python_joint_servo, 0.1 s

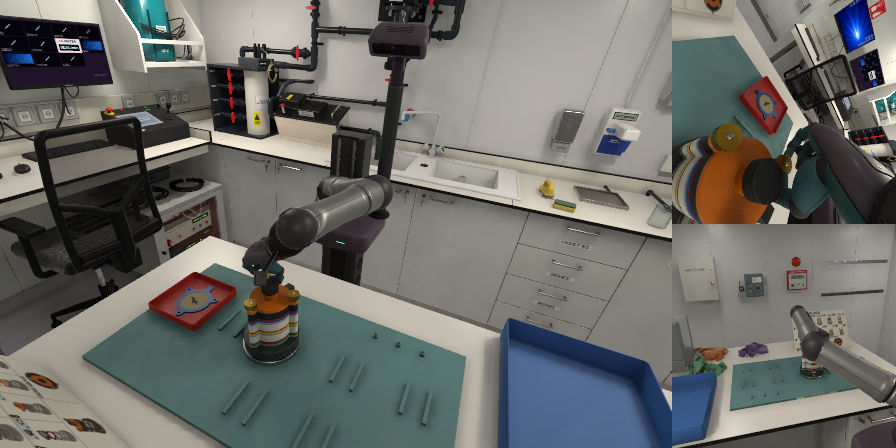R joints -45 68 -81 52 26 107 67, 580 81 164, -35 -1 -94, 3 -100 0, 9, tips 16 30 107, 18 64 108, 7 45 63, -10 43 56, -22 42 50. Torso joints 694. Base. Camera 1087 473 661, -81 -35 -47, -43 90 6
arm.servo_j([-0.792, 1.188, -1.421, 0.902, 0.454, 1.861, 1.162])
arm.gripper.move(0.009)
arm.move_thumb(0.016, 0.030, 0.107)
arm.move_index(0.018, 0.064, 0.108)
arm.move_middle(0.007, 0.045, 0.063)
arm.move_ring(-0.010, 0.043, 0.056)
arm.move_little(-0.022, 0.042, 0.050)
torso.move(0.694)
base.move(0.000, 0.000, 0.000)

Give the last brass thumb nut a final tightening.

arm.servo_j([-0.787, 1.187, -1.418, 0.900, 0.457, 1.860, 1.160])
arm.gripper.move(0.013)
arm.move_thumb(0.016, 0.026, 0.108)
arm.move_index(0.018, 0.067, 0.108)
arm.move_little(-0.021, 0.041, 0.051)
